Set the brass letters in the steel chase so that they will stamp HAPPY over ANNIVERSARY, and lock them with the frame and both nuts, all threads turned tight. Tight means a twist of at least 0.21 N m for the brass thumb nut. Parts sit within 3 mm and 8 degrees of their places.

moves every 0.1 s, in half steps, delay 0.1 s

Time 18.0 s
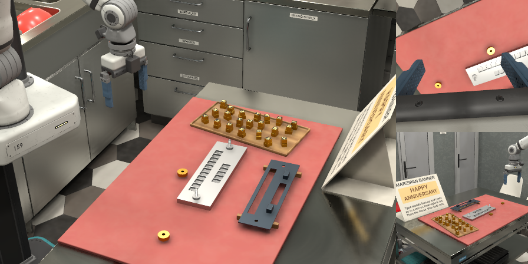C532 R449707629500600501566499575110e373606663

hold
B503500504
B511500513
B521501527
B530501543
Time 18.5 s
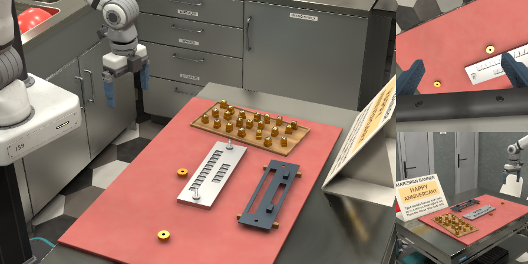C532 R451706629500600501565499576110e375606662

R504502500 B538501555
R500500502 B544503566
R502500502 B546504573
B544504573
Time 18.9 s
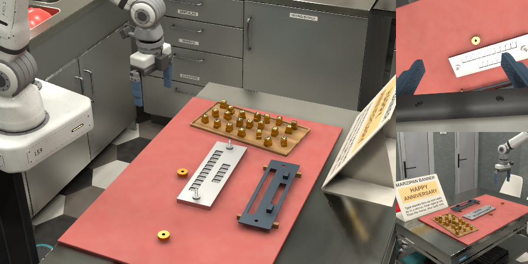C532 R469707631500600501557499582110e388606657

B539504568
B533507553
B523508536
R500502500 B510509515
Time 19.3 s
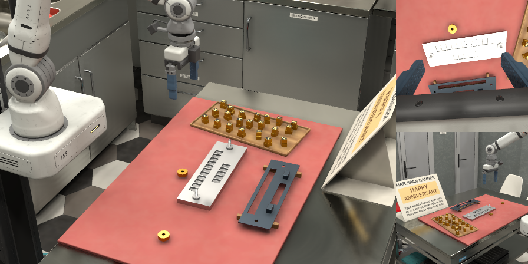C532 R488707641499600501542499591110e403606653

R492496496
hold
hold
hold
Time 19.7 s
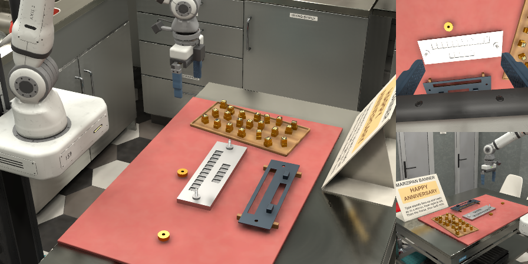C532 R489707642500600501541499591110e406606652

hold
hold
hold
hold
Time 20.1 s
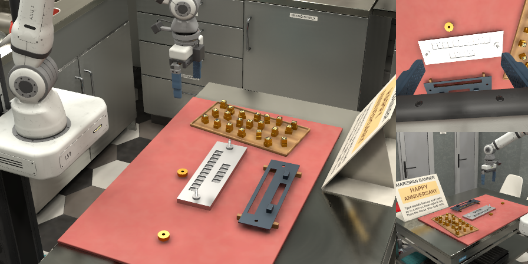C532 R488707642500600501541499591110e406606652

R504506508500496500460 B500500500
R509514523500490500460
R523532553500474500460
R537548584500460500460
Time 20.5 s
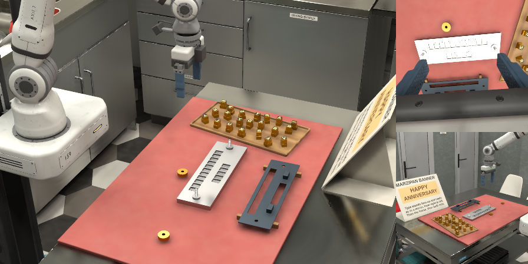C532 R490709645500600501536499593094e407607652

R550564609498448500460
R555576621498442498460
R557586627500440498460
R555594627502438500461
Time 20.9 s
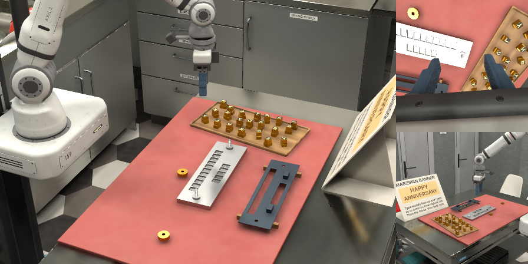C532 R500723667500600499499501600058e421611658

R555596627502438500500
R555596627502440500500
R553592621500444498500
R548586607500448498500
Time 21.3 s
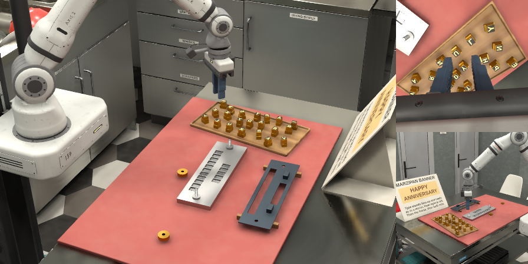C532 R511743694499600500457500590023e440623671

R534576576502462498500
R520562545502478498500
R509544519502490498500
R504528506
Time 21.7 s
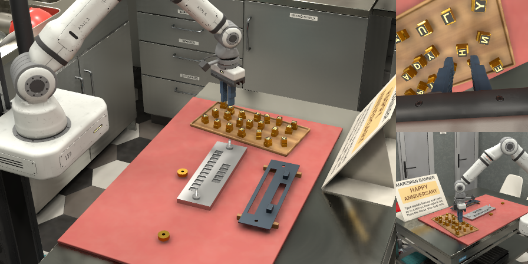C532 R517758708500600500437500578023e452636682

R500514500
R500504498
hold
hold
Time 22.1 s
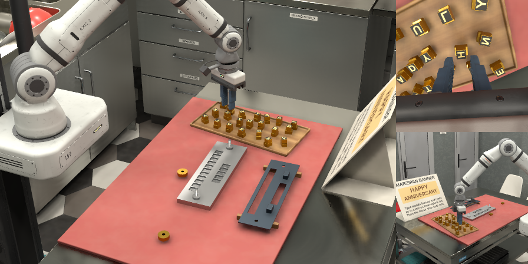C532 R518761708500600500437500577023e453638683

R498504498
R496508496500502500500
R498516496
R500520498
R500526500
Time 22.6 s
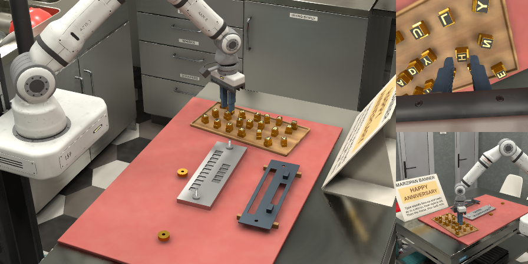C532 R517762707500600500437500578023e454639683

R500526500
R498520500
R500510500
hold
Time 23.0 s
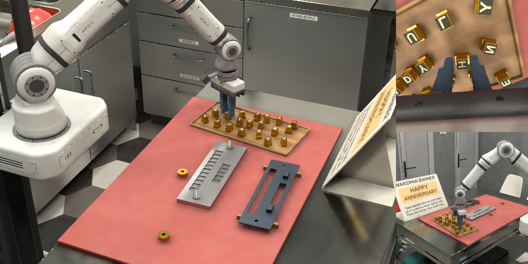C532 R517768707500600500437500578023e456642683

R500500500
R500500500500500500489
hold
hold
hold
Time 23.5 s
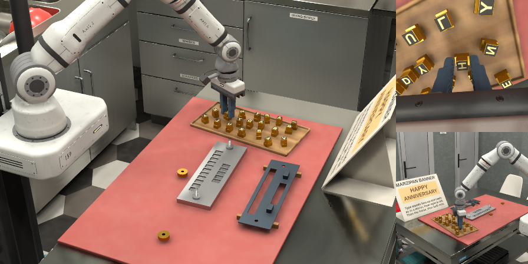C532 R517768707500600500437500578021e456642684

R500500500500500500494
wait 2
R500488500
R500474500
R500458500
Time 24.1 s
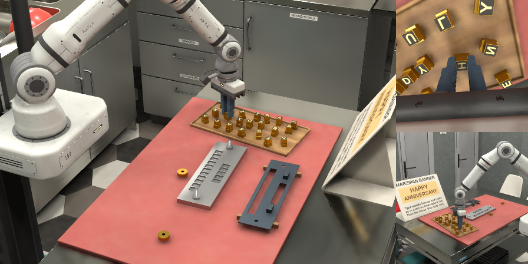C532 R517767707500600500437500578015e456642683

R498452494
R495456476500496500500
R493466450500490500500
R489480413500484502500
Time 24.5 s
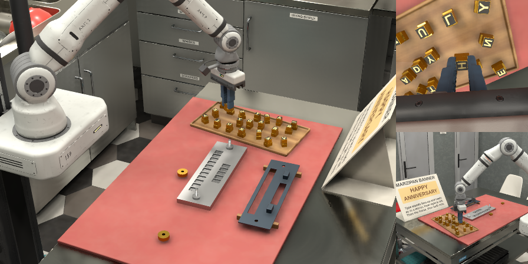C532 R517759705500600500436500577015e452637681

R485492381500480502500
R482500365498478500500
R482500361498478500500
R482500361498476500500
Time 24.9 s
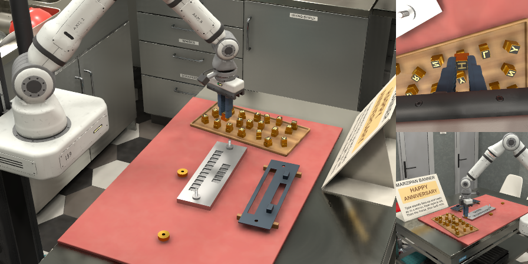C532 R514756683500600501427500568015e450631669

R482500359498476500500
R482500359498476500500
R484498361498476500500
R482500363498476502500
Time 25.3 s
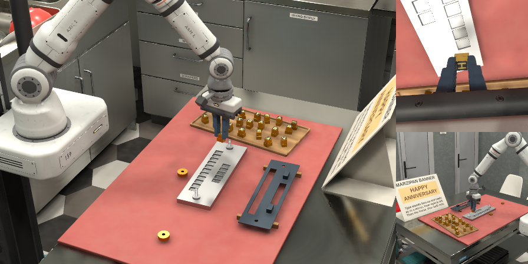C532 R510756654500600500416500554015e448628654

R483502367500478502500
R486510387500482500500
R491516415498486500500
R495518454498490500500
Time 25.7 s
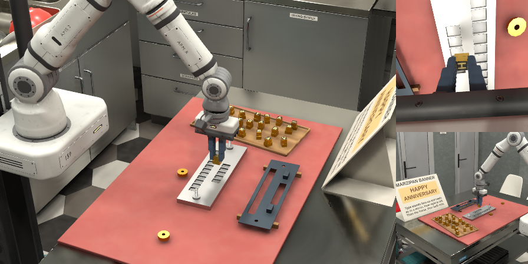C532 R507757627500600501409500541015e447628640

R499514482
R500508496
R500504500
hold
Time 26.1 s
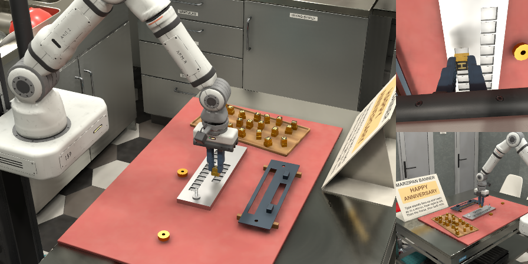C532 R506760620500600500407500536015e448630637

hold
hold
R500504500
R500510500
R500516502
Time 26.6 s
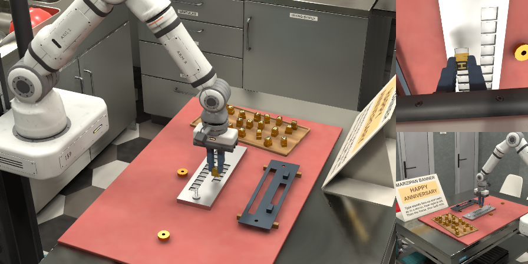C532 R506761621500600500407500536015e448630637

R500518502
R500518500
R500516500
R500512500
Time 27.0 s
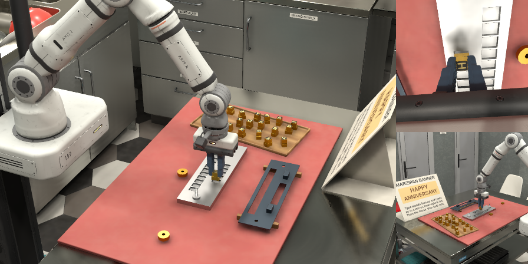C532 R506764621500600500407500536015e450632636

R500508500
R500504500
hold
hold
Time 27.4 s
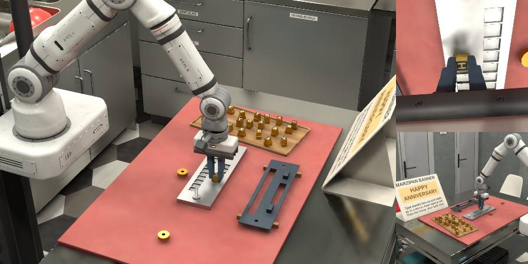C532 R506766621500600500407500537015e451634636

R498500500500502500510
R500500500500502500508
R500500500500500500500
hold
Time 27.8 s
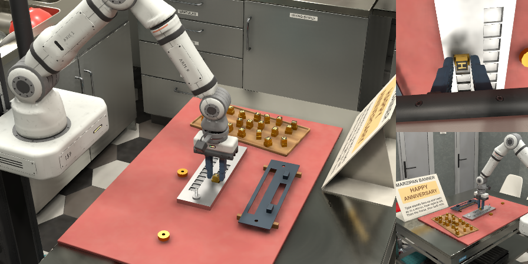C532 R506767621500600500407500537025e451634636

R498498500
R500490500
R500482500
R504474506500498500500
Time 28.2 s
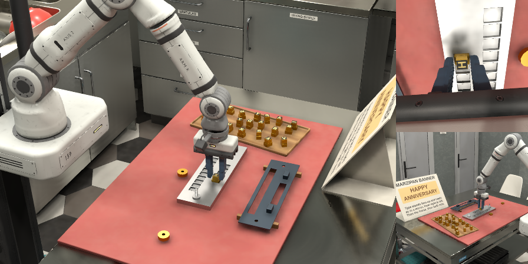C532 R506765621500600500407500537023e451633636

R511470515500492500500
R532474538500478500500
R553484563500462500500
R571492586500450500500
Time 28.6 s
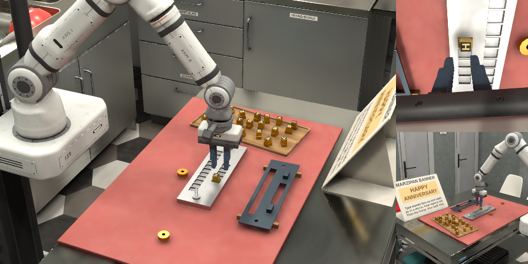C532 R511760626500600500404500527023e450631639

R583498599500442500500
R586500603500440500500
R586500603500440500500
R584500603500440500500
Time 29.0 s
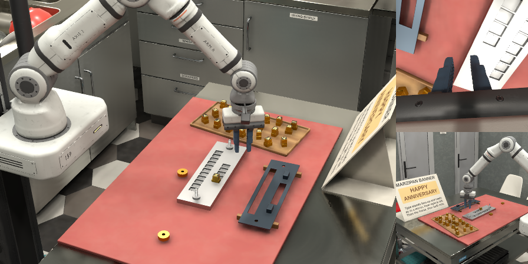C532 R528760646500600500401500485023e457637649

R581500599500442500500
R567506584500452500500
R551510561500464498500
R528512534502480498500
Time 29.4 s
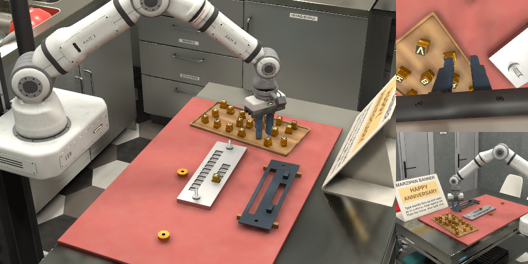C532 R543760665499600499414499449023e466648660

R511510513502492498500
R502508502
hold
R500500500500500500500
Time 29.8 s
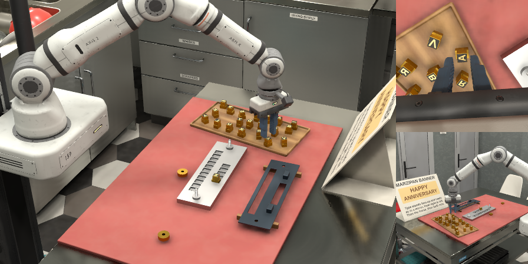C532 R546762668500600500417500444023e468652662

R500498500
hold
R500500500
R500506500
R498514502
R498522502
R498524500
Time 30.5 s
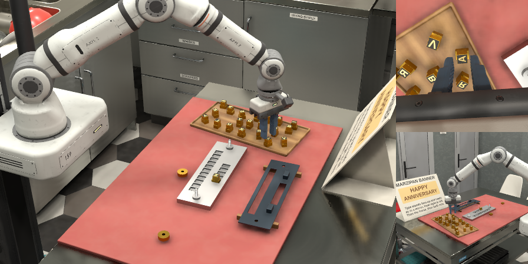C532 R546764668500600500417500444023e469653662

R500520500
R500510500
hold
R500500500
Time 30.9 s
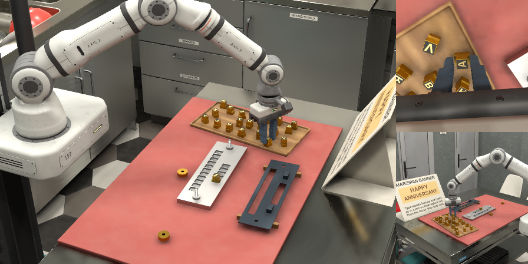C532 R546768668500600500417500444023e470655662

R500500500500500500489
hold
hold
hold
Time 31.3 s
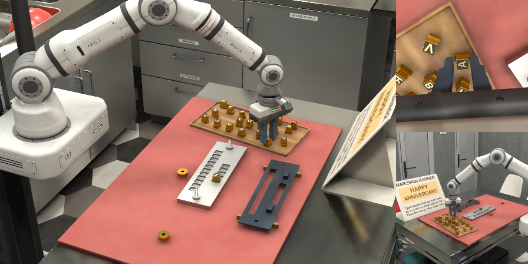C532 R546768668500600500417500444019e470655662

hold
R500498500500500500495
R500498500500500500495
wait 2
R500488500
R498476500
R498460500
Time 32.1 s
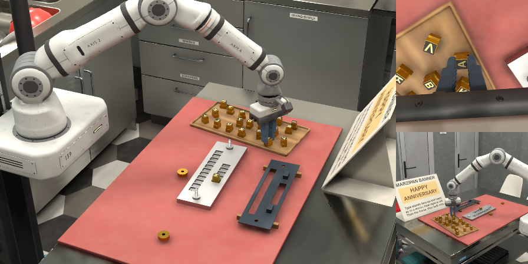C532 R546766668500600500417500444015e469654662

R496454496500502500500
R487454483500510500500
R470464466500522500500
R445478441500540500500
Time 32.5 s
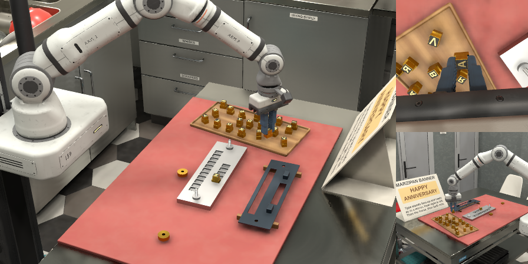C532 R545759667500600500416500446015e466649661

R426492418500554500500
R415498403500562500500
R412498399500566500500
R412498399500568502500
